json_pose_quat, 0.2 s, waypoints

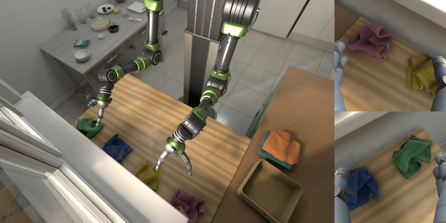R 671 -261 1025, 62 -34 -70, -48 -88 0, 126, tips 0 -75 146, 12 74 147, -12 74 147. L 676 277 1026, 63 33 -70, 46 -89 0, 126, tips 0 75 145, 12 -74 146, -12 -74 146. Base. Camera 820 407 1833, -40 -35 -85, -57 82 -7
{"right": {"position": [0.671, -0.261, 1.025], "rotation": [0.096, 0.895, -0.228, 0.372], "gripper": 0.126, "thumb": [0.000, -0.075, 0.146], "index": [0.012, 0.074, 0.147], "middle": [-0.012, 0.074, 0.147]}, "left": {"position": [0.676, 0.277, 1.026], "rotation": [0.092, -0.897, -0.217, -0.375], "gripper": 0.126, "thumb": [0.000, 0.075, 0.145], "index": [0.012, -0.074, 0.146], "middle": [-0.012, -0.074, 0.146]}, "base": [0.000, 0.000, 0.000]}

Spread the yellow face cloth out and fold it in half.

{"right": {"position": [0.669, -0.258, 1.023], "gripper": 0.122, "thumb": [0.000, -0.066, 0.146], "index": [0.012, 0.066, 0.147], "middle": [-0.012, 0.065, 0.147]}, "left": {"position": [0.676, 0.277, 1.025], "index": [0.012, -0.073, 0.146], "middle": [-0.012, -0.073, 0.146]}}
